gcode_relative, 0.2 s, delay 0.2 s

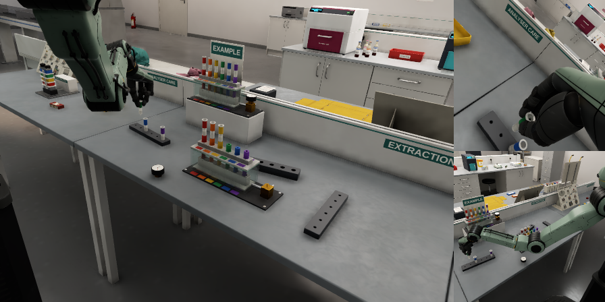R 516 610 137, 1 1 -100, 90 43 1, 4, tips 20 45 148, 31 68 150, 8 67 150, -14 49 75. Base. Camera -93 -591 587, 61 65 -45, 75 -66 5

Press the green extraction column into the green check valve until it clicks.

G91 G1 X5.9 Y-45.6 Z13.9 A0.1 B-0.1 C-1.3 S0.0
M100 (ring) 0.0 0.5 -1.0
